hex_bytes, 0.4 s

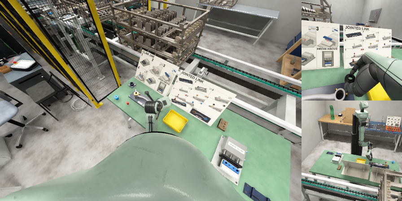R 75 689 461, -17 88 44, 93 0 37, 20, tips 21 29 149, 20 82 150, 9 54 76, -13 51 68. Base. Camera 1674, 0 82 57, 100 0 0

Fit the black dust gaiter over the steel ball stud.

B635A499099A801512F4E800800800800800800800800800800800800800800800
